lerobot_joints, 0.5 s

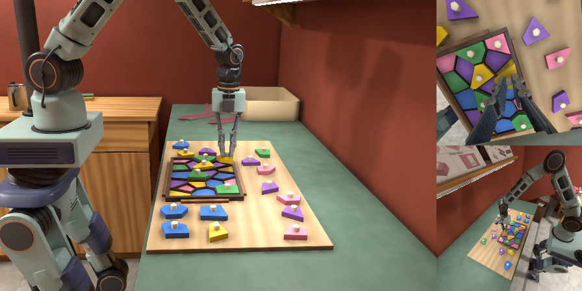R joints 14 35 31 110 -26 41 -55, 483 85 89, 0 0 -100, 100 -6 0, 14. Torso joints 418. Base. Camera 386 -1007 477, 6 94 -32, 100 -6 2
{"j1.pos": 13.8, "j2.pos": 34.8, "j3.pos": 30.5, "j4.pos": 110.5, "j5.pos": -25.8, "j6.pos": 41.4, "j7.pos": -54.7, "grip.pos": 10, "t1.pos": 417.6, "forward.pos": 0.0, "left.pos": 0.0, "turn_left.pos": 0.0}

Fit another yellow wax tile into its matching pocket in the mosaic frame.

{"j1.pos": 13.4, "j2.pos": 36.3, "j3.pos": 30.6, "j4.pos": 110.4, "j5.pos": -27.4, "j6.pos": 40.5, "j7.pos": -56.9, "grip.pos": 6, "t1.pos": 417.6, "forward.pos": 0.0, "left.pos": 0.0, "turn_left.pos": 0.0}
